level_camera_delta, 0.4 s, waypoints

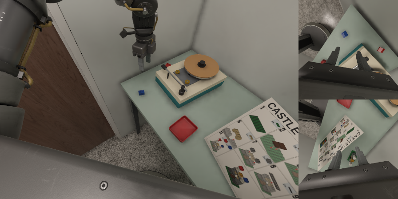R 396 221 173, 0 100 0, 21 0 98, 43. L -20 426 497, 0 100 0, 47 0 88, 52. Base. Camera 626, 0 82 57, 100 0 0

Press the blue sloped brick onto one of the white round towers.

R500500500500500500500 L480600490500563500503 B500500501
